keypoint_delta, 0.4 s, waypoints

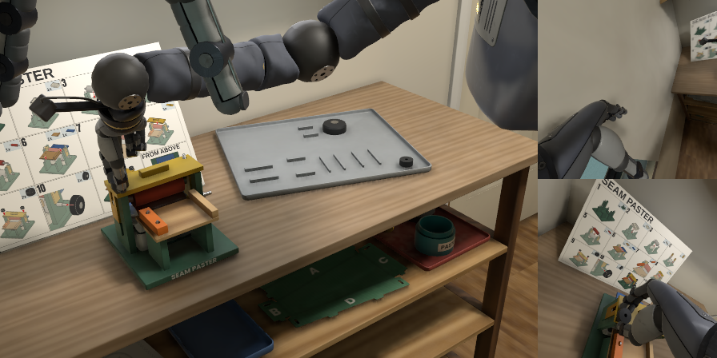R -255 466 861, 0 100 0, -36 0 93, 20, tips 14 28 124, 24 62 126, 6 64 126, -10 43 56, -22 41 51. L -82 105 286, 0 100 0, 99 0 -12, 96, tips 15 12 123, 21 -106 124, 4 -106 125, -13 -107 122, -28 -104 102. Base. Camera 619, -2 48 88, 100 4 0

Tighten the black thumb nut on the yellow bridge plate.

R499500500524500507478500492t500495500i500504500m500504500r500499500l501500501 L500500500 B500500500
